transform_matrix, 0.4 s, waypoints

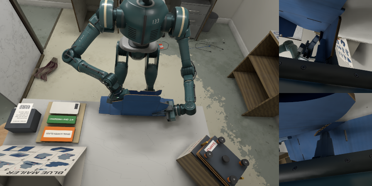R 502 -71 844, 40 46 -79, 0 -86 -50, 0. L 529 92 849, 0 -92 -40, 100 0 -1, 3. Base. Camera 908 -82 1687, -52 9 -85, 0 99 10
right matrix: 0.918 -0.002 0.397 0.502 -0.201 -0.865 0.460 -0.071 0.343 -0.502 -0.794 0.844; gripper: 0.000
left matrix: -0.005 1.000 -0.001 0.529 0.403 0.001 -0.915 0.092 -0.915 -0.005 -0.403 0.849; gripper: 0.003
base: 0.000 0.000 0.000

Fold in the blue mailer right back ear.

right matrix: 0.937 -0.001 0.348 0.470 -0.197 -0.825 0.529 -0.120 0.287 -0.565 -0.774 0.880
left matrix: 0.000 1.000 -0.004 0.528 0.402 -0.003 -0.916 0.092 -0.916 -0.002 -0.402 0.848; gripper: 0.000
